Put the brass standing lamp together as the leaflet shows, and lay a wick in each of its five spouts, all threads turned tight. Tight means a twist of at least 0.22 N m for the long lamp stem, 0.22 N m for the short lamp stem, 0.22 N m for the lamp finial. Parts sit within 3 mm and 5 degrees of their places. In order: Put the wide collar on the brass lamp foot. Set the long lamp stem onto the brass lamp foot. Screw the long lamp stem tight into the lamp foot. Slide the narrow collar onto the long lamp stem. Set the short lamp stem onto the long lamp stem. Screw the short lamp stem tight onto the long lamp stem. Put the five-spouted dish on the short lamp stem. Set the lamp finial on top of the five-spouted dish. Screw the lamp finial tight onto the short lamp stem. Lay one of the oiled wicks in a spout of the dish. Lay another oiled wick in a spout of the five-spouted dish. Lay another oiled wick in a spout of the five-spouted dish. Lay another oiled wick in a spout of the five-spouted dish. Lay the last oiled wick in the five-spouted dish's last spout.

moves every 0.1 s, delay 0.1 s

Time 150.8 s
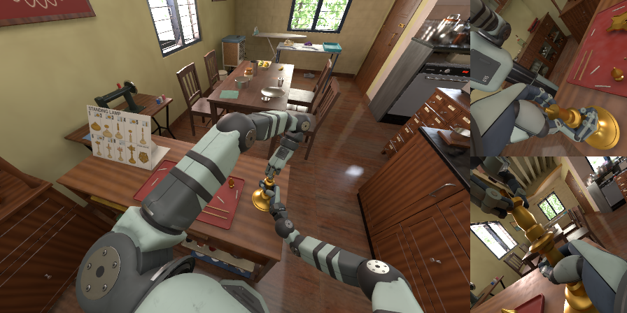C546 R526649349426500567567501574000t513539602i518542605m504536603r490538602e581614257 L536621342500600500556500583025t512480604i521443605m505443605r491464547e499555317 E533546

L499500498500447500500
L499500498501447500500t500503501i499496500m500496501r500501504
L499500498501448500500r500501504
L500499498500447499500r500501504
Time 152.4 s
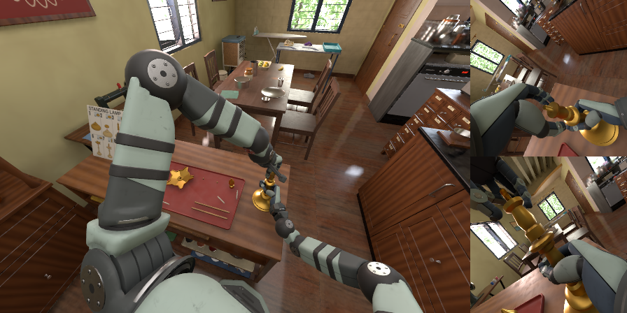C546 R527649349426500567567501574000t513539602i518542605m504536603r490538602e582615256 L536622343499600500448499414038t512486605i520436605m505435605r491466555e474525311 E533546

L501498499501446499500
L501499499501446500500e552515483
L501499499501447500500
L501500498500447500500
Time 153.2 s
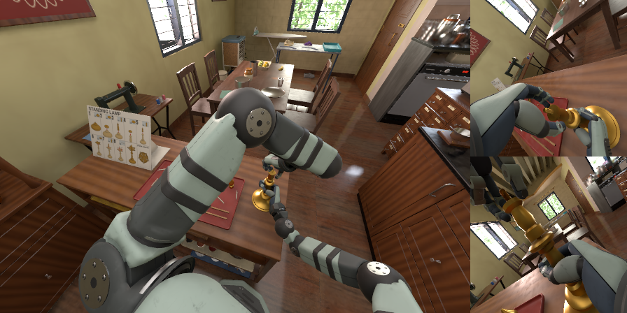C546 R526649349426500567567501574000t513539602i518542605m504536603r490538602e581615256 L536622342500600500557500418038t512486605i520436605m505435605r491466555e502535301 E533546

hold
hold
L500500498
Lt500499500
L499500498t500496500i500503500m500504500
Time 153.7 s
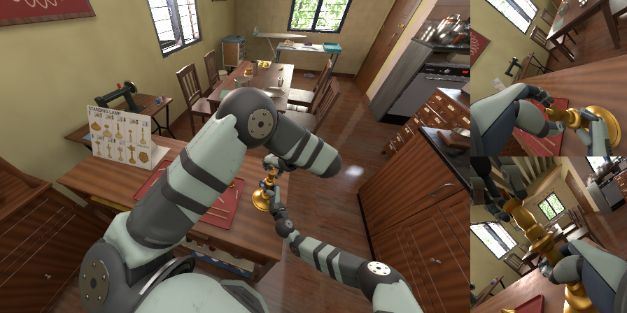C546 R527649349426500567567501574000t513539602i518542605m504536603r490538602e581615256 L536622342500600499556500417038t512486605i520436605m505435605r491466555e503535300 E533546

Lt500494500i500505500m500505500
Lt500494500m500505500
Lt500495500i500504500m500505500
Lt500495500i500504500m500505500
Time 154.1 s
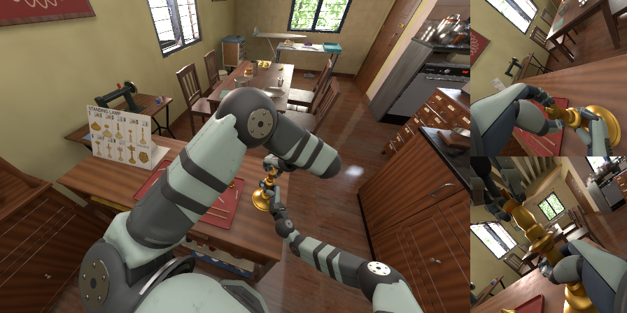C546 R527649349426500567567501574000t513539602i518542605m504536603r490538602e581615256 L536622342500600499556500417028t512481605i520440605m505440605r491466555e503535300 E533546

Lt500500499i500504500m500505500
Li500504500m500505500
Lt501494499i500501500m500502499
Lt501486497i500503499m500503498r500500499
Lt502480495i499506498m500506497r500500498
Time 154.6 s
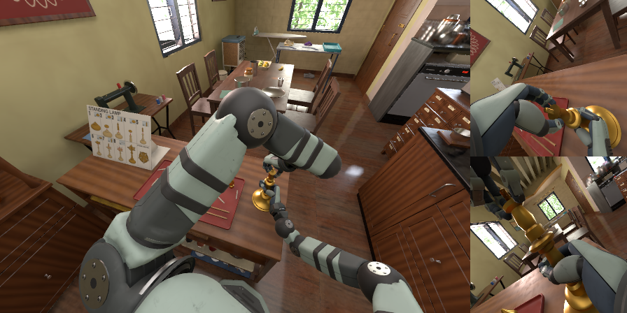C546 R527649349426500567567501574000t513539602i518542605m504536603r490538602e581615256 L536622342500600499556500417023t512480605i520443605m505444606r491466555e503535300 E533546

L500500499500513500500t502481495i499507498m500507497
L499500500500534500500i499508498m500508497r500500498
L498499500500548500500r500500498
L499500499500552500500r500500498
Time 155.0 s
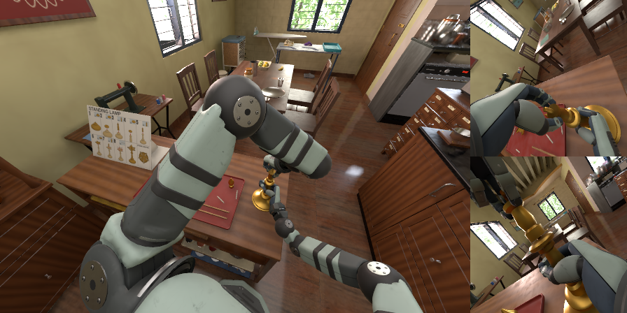C546 R527649349426500567567501574000t513539602i518542605m504536603r490538602e581615257 L536622342500600500528500404021t512478604i520444605m506444605r491466553e498531301 E533546

L499501499499554500500r500500498
L499501498499554500500
L499501498499553500500r500499498
L500500498499553500500
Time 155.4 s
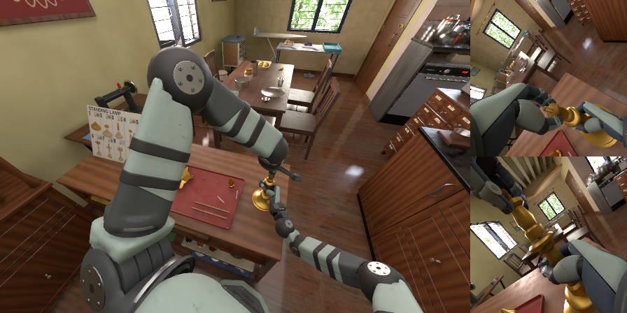C546 R527649349426500567567501574000t513539602i518542605m504536603r490538602e582615256 L536622342499600499444499417018t514475604i520444605m506445605r491466550e474525310 E533546

L501499498500552499500t500485495i498509497m499508497r500499498e451517526
L501498498500553499500
L501498498499554499500
R501501497501500500500 L501498497500554499500i499509498m500508497r500499498
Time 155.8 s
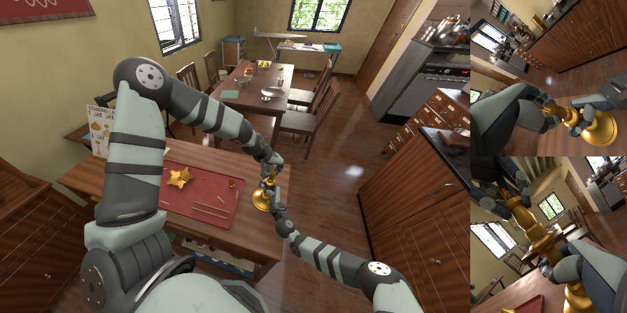C546 R527649349426500567567501574000t513539602i518542605m504536603r490538602e582614256 L536622342499600499402499479016t513474604i519444605m505446605r491465548e458531319 E533546

L501497497500554499500
L501497497500553500500
L501497496500553500500
L501497496500554500500
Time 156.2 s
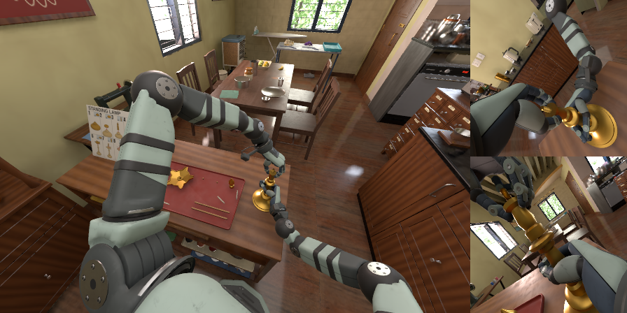C546 R527649348426500567567500574000t513539602i518542605m504536602r490538602e582615256 L536622342500600500416500554016t512475604i519445605m505447605r491464546e465538322 E533546

L500497496499554500500
L500497496499553500500
L500496496500553501500
L500496496500553501500
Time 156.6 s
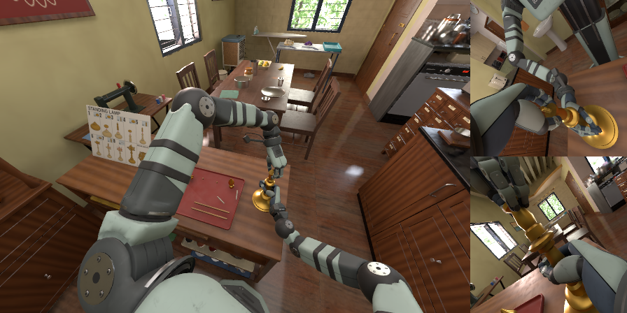C546 R527649348426500567567500574000t513539602i518542605m504536602r490538602e581615255 L536622342501600500469500595016t512475604i519445605m505447605r491464546e477545323 E533546

L499496496500553501500
L499496496500553500500i499507498m500506498
L499496496500553501500t500493498i500504499m500503499e534515484
L498495497500552501500t500500499i501500500m500500499
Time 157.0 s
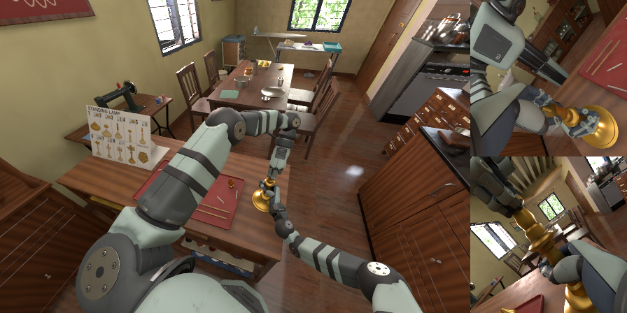C546 R526649348426500567567500574000t513539602i518542605m504536602r490538602e581615256 L536623342501600500553500585017t512475604i519445605m505447605r491464546e496555318 E533546

L498495497500539501500t500501500i500499500m500499500
L498496498500518501500
L498497498501491500500t500499500i499499500m500500499
L498499498501466500500t500499500i500499500m500500499
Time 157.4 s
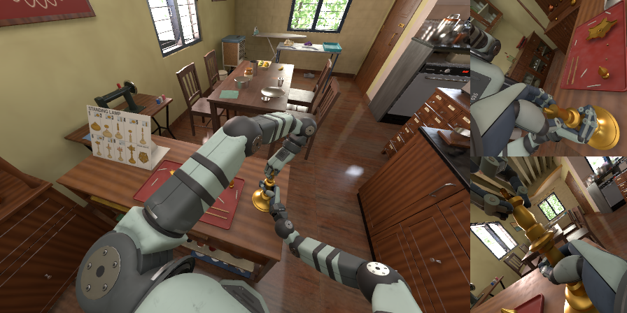C546 R526649349426500567567500574000t513539602i518542605m504536602r490538602e581615256 L536622342500600500578500562023t512479605i520443605m505444606r491464546e502556315 E533546

L498499499500451500500t500502500i500495500m500495499r500500501
L498500499500447500500t501506500i500491500m500490500r500501504
L499500499500447500500t501507500i500494500m500490500r500503505
L500500498500447500500t501505500m500495500r500502506
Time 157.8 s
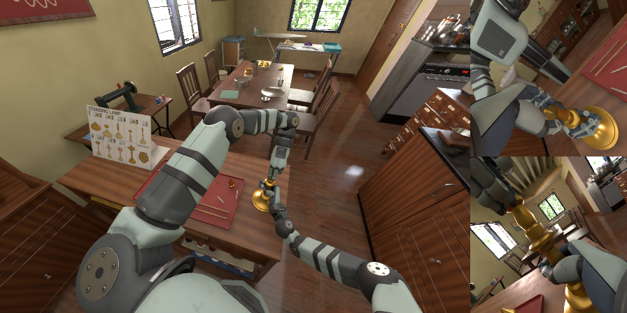C546 R527649349426500567567500574000t513539602i518542605m504536602r490538602e581615256 L536622342500600500521500598034t512483605i520437605m505437605r491464549e492553320 E533546

L500500498500447500500t500502500m501500500
L499500498501447500500r500500504
L499499498501447499500m500501500
L500499499501447499500
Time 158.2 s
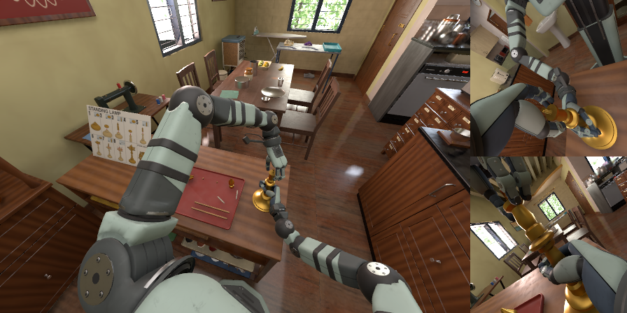C546 R527649349426500567567500574000t513539602i518542605m504536602r490538602e581615256 L536622342499600500445500584039t512487605i520435605m506435605r491466555e476544324 E533546

L500499499501448500500e463486498
L501499499501448500500
L500499499501448500500
L500499499501447499500
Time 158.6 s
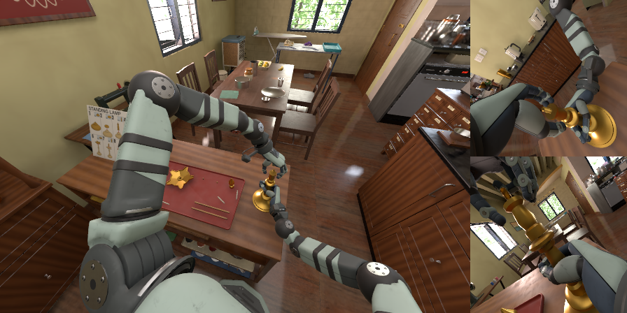C546 R527649349426500567567500574000t513539602i518542605m504536602r490538602e581615256 L536622342499600500401499513039t512487605i520435605m505435605r491466555e458535321 E533546

Rt507511495 L501499499501447499500
L501499499501447500500
L501499500501447500500
L502498500501447500500
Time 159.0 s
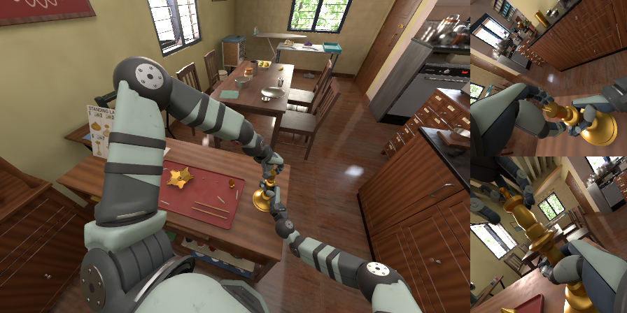C546 R527649349426500567567500574000t513539602i518542605m504536602r490538602e582615256 L536622342500600499415499447039t512487605i520435605m505435605r491466555e460530317 E533546

L502498499501448500500
L501498499501447500500
L501498500501447500500
L501498500501447500500
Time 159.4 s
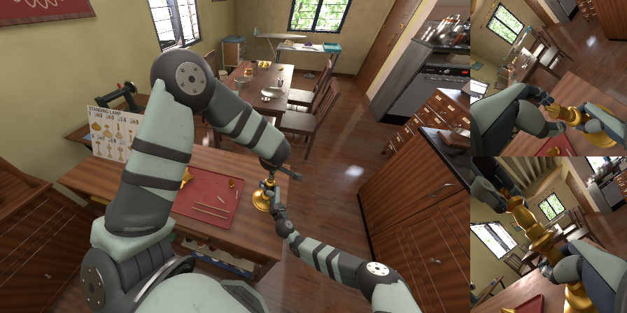C546 R527649349426500567567500574000t513539602i518542605m504536602r490538602e581615256 L536622342500600499475499403039t512487605i520435605m505435605r491466555e480525308 E533546

L501499499501446500500
L501500498501446500500
L501500497501460500500
L501500497500481500500
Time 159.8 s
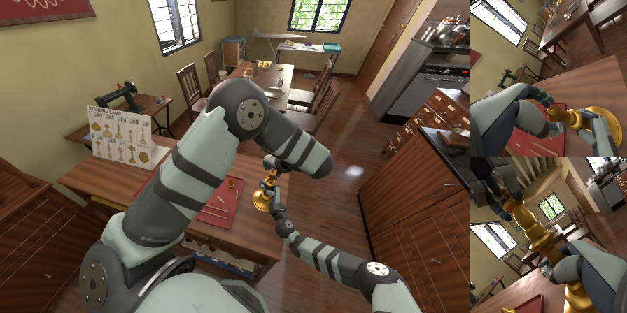C546 R527649349426500567567500574000t513539602i518542605m504536602r490538602e581615256 L536622343500600500549500413039t512487605i520435605m505435605r491466555e500532301 E533546

hold
hold
hold
L499499499
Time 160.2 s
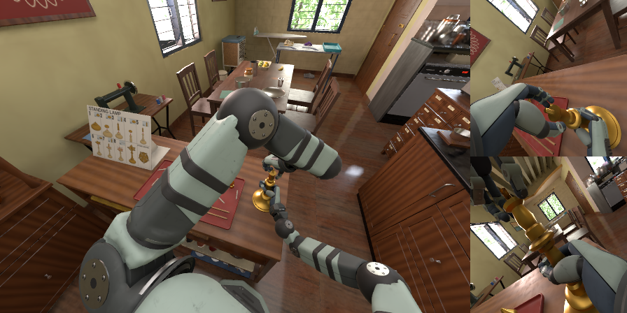C546 R527649349426500567567500574000t513539602i518542605m504536602r490538602e581615256 L536622342500600500557500418039t512487605i520435605m505435605r491466555e504535299 E533546

Lt500498500i500502500m500502500
Lt500495500i500505500m500505500
L499500498t500495500
Lt500495500i500505500m500505500
Lt500495500i500505500m500505500
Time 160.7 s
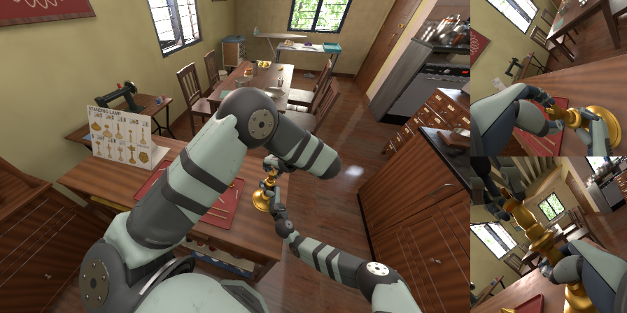C546 R527649349426500567567500574000t513539602i518542605m504536602r490538602e581615256 L536622342500600500556500417030t513482605i520440605m505440605r491466555e503534299 E533546

Lt500495500i500505500m500505500
Lt500501500i500505500m500505500
Li500501500m500505500
Lt500497500i500502500m500501500
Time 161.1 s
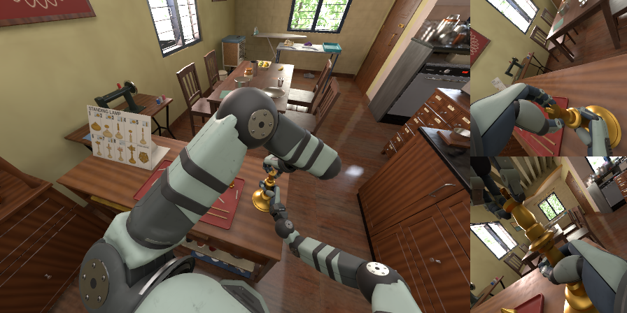C546 R527649349426500567567500574000t513539602i518542605m504536602r490538602e581615256 L536622342500600500556500417024t512482605i520444606m505445605r491466555e503534299 E533546

Lt501489498i500504499m500501499r500500499
Lt501483496i499507498m500504498r500500497
Lt501485496
L499499500500503500500i499508498m500506498
L499499500500521500500r500500498
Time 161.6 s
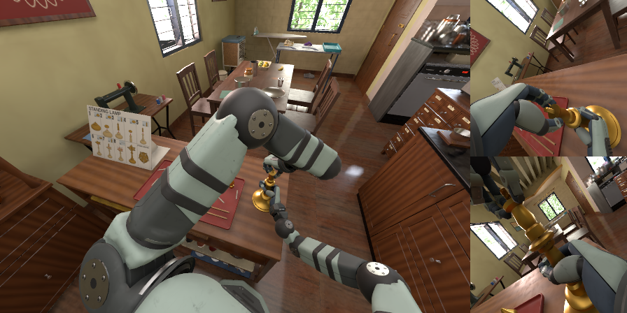C546 R527649349426500567567500574000t513539602i518542605m504536602r490538602e581615256 L536622342500600500556500417022t512479605i520444606m505445605r491466553e503534300 E533546

L499500500500541500500r500500498e470482511
L498500499500551500500t502485496r500500498
L499500499499553500500r500500498
L499501498499553500500t501483496i499509498m500506498r500499498
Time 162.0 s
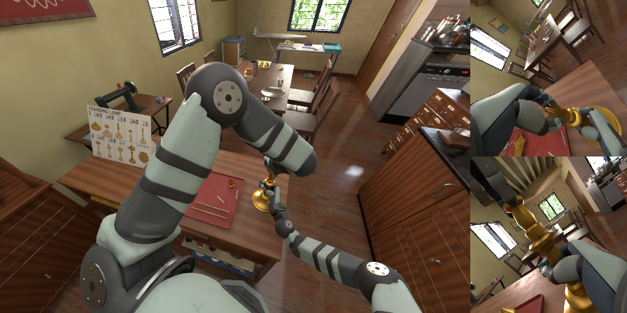C546 R527649349426500567567500574000t513539602i518542605m504536602r490538602e581615256 L536622342500600500491500400021t514479604i520445606m505446605r491466550e488526304 E533546

L499501498499553500500t500482495i498510497m500507497r500499498
L499501498499553500500t500482495i498511496r500499498
L499501498499554500500i498512496m500508497
L499501497499553500500r500499499e455520525
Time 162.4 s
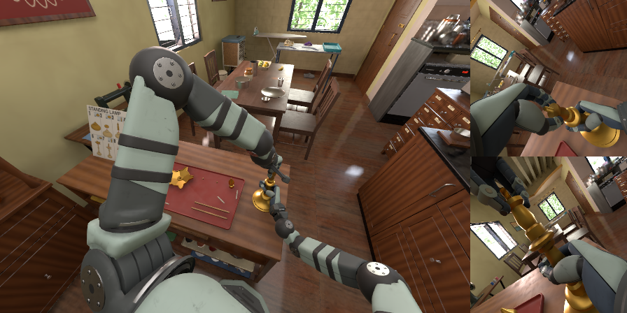C546 R527649349426500567567500574000t513539602i518542605m504536602r490538602e581615256 L536622342499600500424500435020t514477604i520444606m505445605r491465548e466526314 E533546

L499501497499554500500
L500499498499554500500
R501499498 L500498498499554499500t501487496m499508496r500499499
L500498497499554499500
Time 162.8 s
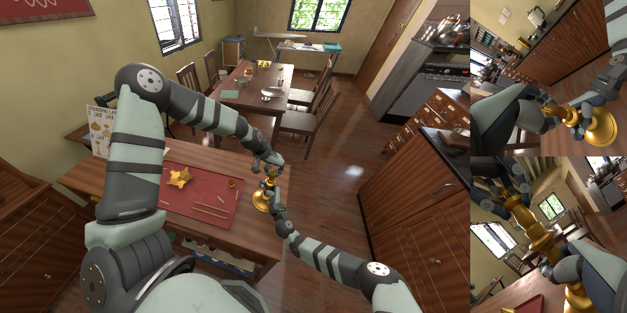C546 R527649348426500567567500574000t513539602i518542605m504536602r490538602e582615256 L536622342499600500400499497017t512475604i520445605m505446605r491464547e458532319 E533546

L500497497500554500500
L500497497500553500500
L500497497499553500500
Rt507512495 L499496497499553500500
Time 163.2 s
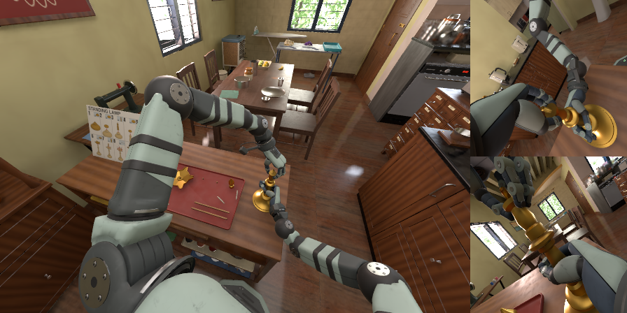C546 R527649348426500567567500574000t513539602i518542605m504536602r490538602e581615256 L536622342500600500427500568016t512475604i520446605m504447605r491463547e466539323 E533546

L499496497500553500500
L499496497500553500500
L499496497500553500500
L499496497500553501500
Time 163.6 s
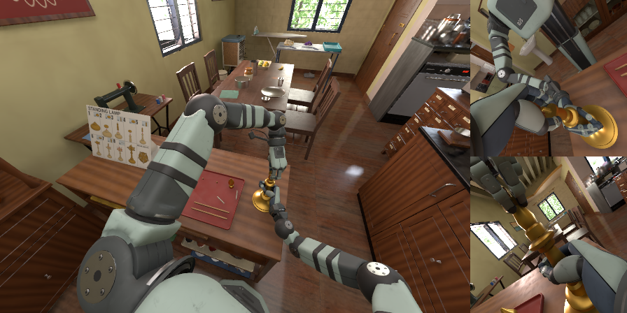C546 R526649348426500567567500574000t513539602i518542605m504536602r490538602e581615256 L536623342501600500496500600017t512476604i520446605m504447605r491463547e483547323 E533546

L498495497500552501500t502489497i499507498m501506498
L498495497500553501500t501496499i500502499m500502499e533514484
L498495498500549501500t500499500i500499500m500499500e529508482
L498495498500531501500t500499500
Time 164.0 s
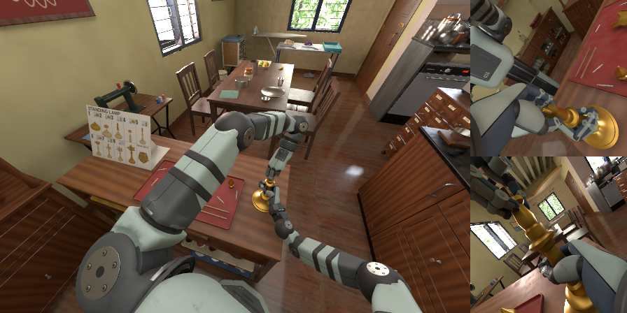C546 R526649348426500567567500574000t513539602i518542605m504536602r490538602e581615256 L536623341501600500572500569020t512478604i520445605m504446605r491463547e501555315 E533546

L498496498500508501500t500499500i500499500m500499500
L498498499500480500500t499499499m500500499
L498500499500459500500t500500499i500498500m500498499
L498500499500449500500t500504499i500493500m500493499r500501502
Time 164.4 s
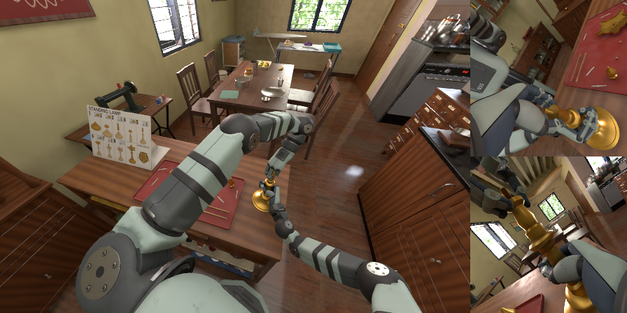C546 R526649349426500567567500574000t513539602i518542605m504536602r490538602e581615256 L536622342500600500558500582025t511480604i520443605m504443605r491463547e498554318 E533546

L499500499501447500500t502507500i500491500m500490500r500501504
L499500498501447500500i500494500m501493500r500501505
L500499498501447500500t501503500m501497500r500501505
L500499498500447499500m501500500r500501504
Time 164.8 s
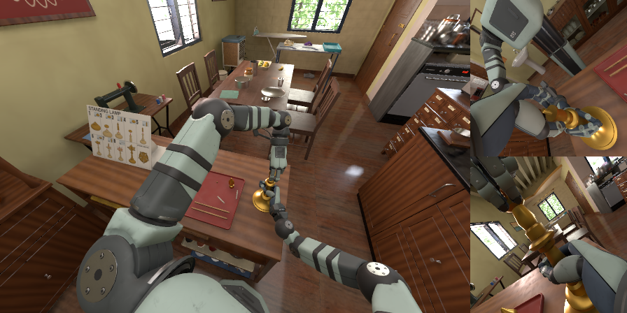C546 R527649349426500567567500574000t513539602i518542605m504536602r490538602e581615256 L536622342499600500483500599039t513486604i520435606m505435605r491465552e483547323 E533546

L500500499500447499500r500501503
L500500499500448499500r500501502
L500499498501448500500
L500499498501448500500e465486496
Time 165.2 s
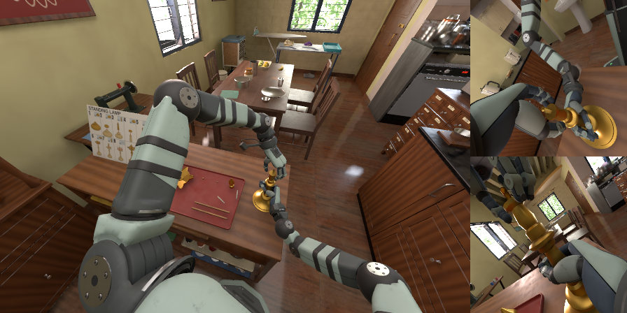C546 R527649349426500567567500574000t513539602i518542605m504536602r490538602e581615256 L536622342500600500425500566038t513486604i520435606m505435605r491466555e470541324 E533546

L501499499501447500500
L501499499501447500500
L501499499501447500500
L501499499501447500500
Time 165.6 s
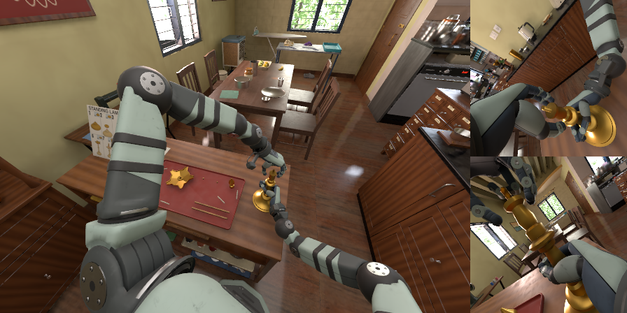C546 R527649349426500567567500574000t513539602i518542605m504536602r490538602e582615256 L536622342499600499401499485038t513486604i520435606m505435605r491466555e457532320 E533546

L501499500501448500500
L501498500502448500500e536485484
L502498500502447500500
L502498499501447499500
